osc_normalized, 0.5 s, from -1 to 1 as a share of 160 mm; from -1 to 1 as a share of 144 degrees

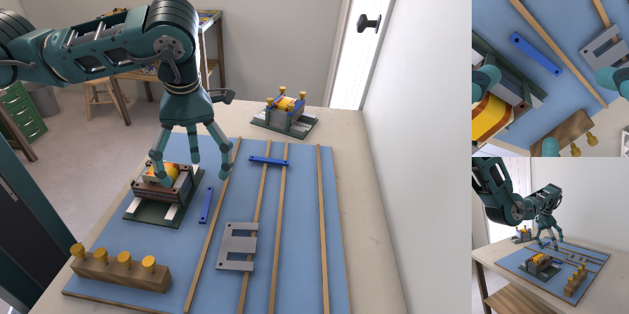R 487 56 113, 12 -28 -95, 37 -87 31, 98, tips 0 -60 153, 49 28 153, -48 28 153. Base. Camera 665 -288 455, -21 74 -64, 97 25 -3

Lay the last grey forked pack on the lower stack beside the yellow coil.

[0.288, -0.218, -0.149, 0.014, 0.016, 0.316, -0.45, 0.000, 0.000, 0.000, 0.000, 0.000, 0.000, 0.000, 0.000, 0.000, 0.000, 0.000, 0.000]
